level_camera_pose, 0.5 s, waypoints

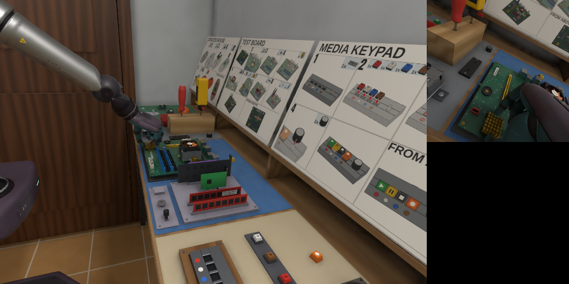R -195 340 782, -5 97 22, 95 -2 32, 21, tips 14 21 124, 15 70 124, 6 44 65, -10 43 57, -22 41 52. Base. Camera 372, 2 38 92, 100 -6 0
R451585446495597522595498532021t500500500i500500500m500500500r500500500l500500500 B500500500

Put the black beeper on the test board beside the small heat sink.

R453581439502598519597493525023t501499501i500503501m500499510r500498508l500498506
